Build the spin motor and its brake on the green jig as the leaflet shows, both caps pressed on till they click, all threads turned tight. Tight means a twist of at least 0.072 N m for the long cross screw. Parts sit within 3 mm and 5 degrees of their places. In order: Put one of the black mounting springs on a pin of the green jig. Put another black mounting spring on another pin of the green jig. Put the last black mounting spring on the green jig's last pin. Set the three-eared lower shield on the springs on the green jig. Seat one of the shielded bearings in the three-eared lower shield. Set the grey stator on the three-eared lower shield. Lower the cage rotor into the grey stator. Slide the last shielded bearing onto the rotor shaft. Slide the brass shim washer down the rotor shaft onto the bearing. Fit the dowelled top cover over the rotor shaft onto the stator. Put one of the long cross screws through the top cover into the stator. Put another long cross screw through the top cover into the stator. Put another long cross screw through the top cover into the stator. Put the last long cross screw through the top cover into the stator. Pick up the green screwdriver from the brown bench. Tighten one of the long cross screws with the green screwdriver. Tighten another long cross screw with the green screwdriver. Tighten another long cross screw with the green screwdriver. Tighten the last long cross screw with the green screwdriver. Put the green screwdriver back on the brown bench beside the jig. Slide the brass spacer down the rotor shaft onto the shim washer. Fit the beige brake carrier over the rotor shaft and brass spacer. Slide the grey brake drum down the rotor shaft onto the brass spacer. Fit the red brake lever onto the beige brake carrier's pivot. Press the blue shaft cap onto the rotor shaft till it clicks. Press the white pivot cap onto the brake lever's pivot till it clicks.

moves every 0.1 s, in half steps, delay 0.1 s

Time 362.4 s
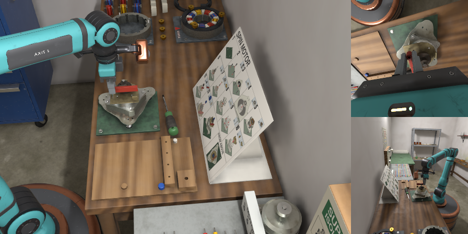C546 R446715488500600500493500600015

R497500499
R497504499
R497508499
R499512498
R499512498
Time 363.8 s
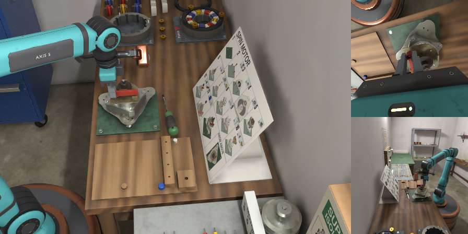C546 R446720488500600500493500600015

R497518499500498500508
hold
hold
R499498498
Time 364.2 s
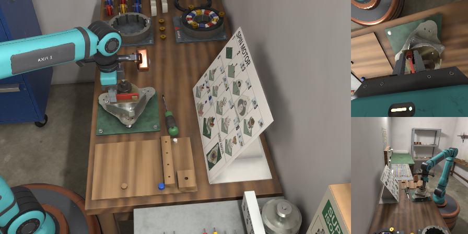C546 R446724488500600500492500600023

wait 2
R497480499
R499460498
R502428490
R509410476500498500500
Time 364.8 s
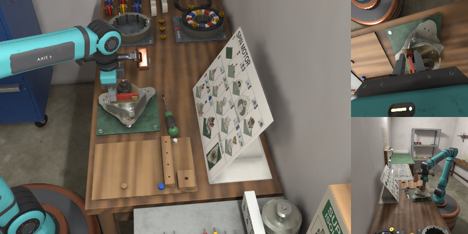C546 R446721488500600500492500600023

R527422447500494500500
R543450415500490500503
R556486394497488499500
R558508384497488499500
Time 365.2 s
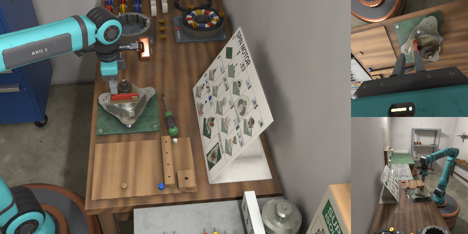C546 R450709480500600501489499599025

R560520384497486499500
R559524382500486500500
R561524381499486498500
R561524381499486498503
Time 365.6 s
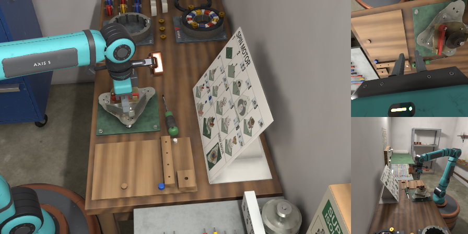C546 R461711461500600501481499598026

R561524381497486499500
R559526382497486499500
R561526381497486499500
R560526384497486499500
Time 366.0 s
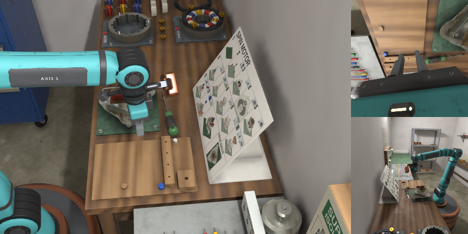C546 R472715442500600501474499596029

R559536386497486499500
R554548395497488499500
R541576416497490499500
R529594441
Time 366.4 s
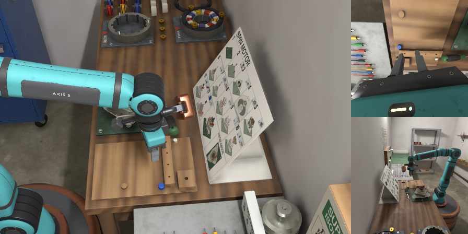C546 R482721423500600501466499594029

R514592467
R505572487
R500544496
R498524501
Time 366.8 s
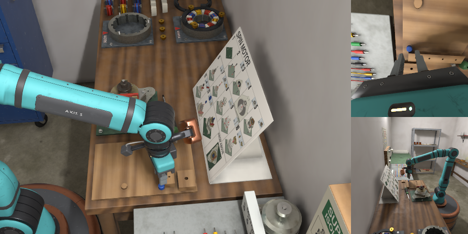C546 R486735415500600500464500593029

hold
R498502501
R497498499500498500500
hold
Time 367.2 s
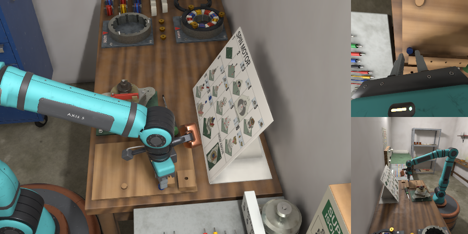C546 R486739415500600500464500593029

hold
R498498501
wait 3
R498498501
hold
hold
R496512502
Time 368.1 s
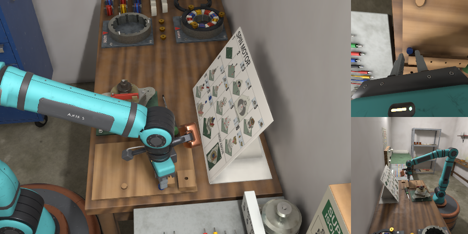C546 R486739415500600500463500593029

R496526502
R498538501
R498538501
R498526501
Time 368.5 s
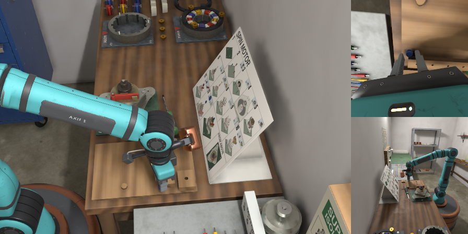C546 R486743415500600500463500593029

R498512501
hold
hold
R498498501500500500471
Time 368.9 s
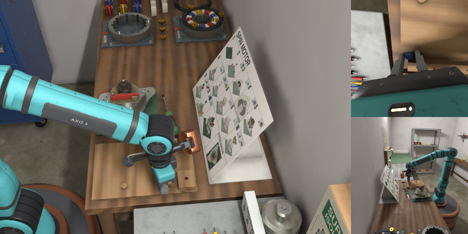C546 R486746415500600500463500593029

hold
hold
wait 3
R497480499
R496460502
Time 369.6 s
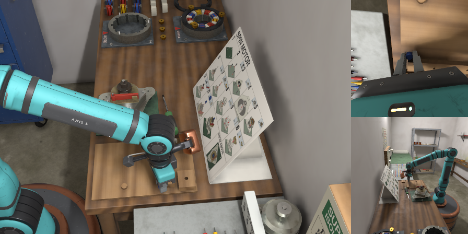C546 R486746415500600500463500593018

R494426511502494499500
R490404526504488498500
R483402549505476498500
R474416569505466498500
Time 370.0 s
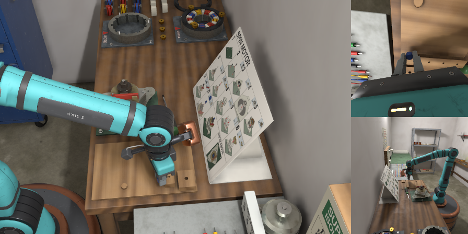C546 R486736417500600501460500592018

R469438582507458497500
R467450587509454496500
R467456587509454496500
R465458588509454496500
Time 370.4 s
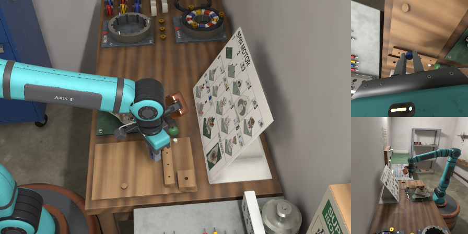C546 R481724429502600504441498581018

R467460589509454496500
R466460590510454498500
R467460589510456498500
R467458587510456498500
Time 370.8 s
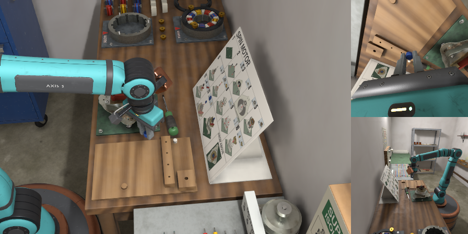C546 R475717444502600509421496562018

R467458587509454496500
R465460588509454496500
R465460588509454496500
R466460590510454498500
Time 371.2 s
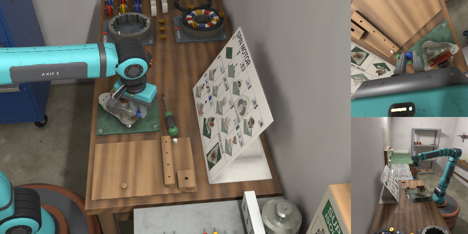C546 R470711459501599514408496538018

R465458588510454498500
R465460588510454498500
R467458587509456496500
R467460587509456496500
